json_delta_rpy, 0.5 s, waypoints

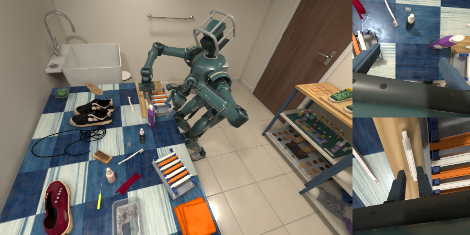R 487 -4 826, 0 1 -100, -100 -3 0, 21. L 428 369 1015, 50 -8 -86, -18 -98 -1, 110. Base. Camera 622 1001 1594, -27 -67 -69, -96 28 10

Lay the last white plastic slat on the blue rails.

{"right": {"position": {"x": 0.6, "y": 0.5, "z": -34.1}, "rotation": {"roll": -0.1, "pitch": -0.2, "yaw": -0.2}}, "left": {"position": {"x": -0.3, "y": 0.2, "z": -0.5}, "rotation": {"roll": -0.2, "pitch": 0.1, "yaw": -0.1}}, "base": {"forward": 0.4, "left": -0.5, "turn_left": 0.0}}
